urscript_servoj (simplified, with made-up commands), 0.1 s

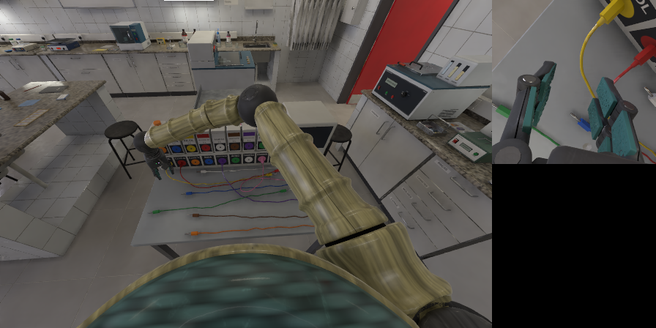R joints 99 -13 63 74 -81 -60 56, 699 379 122, 15 8 -99, 49 -87 0, 52. Torso joints 730. Camera 130 -6 777, 67 -5 -74, -7 -100 0
servoj([1.7333, -0.2352, 1.0982, 1.2945, -1.4120, -1.0390, 0.9828])
rq_move(136)
set_torso([0.730])

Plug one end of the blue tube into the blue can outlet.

servoj([1.7264, -0.1903, 1.1174, 1.3474, -1.4106, -1.0485, 0.8307])
set_torso([0.729])
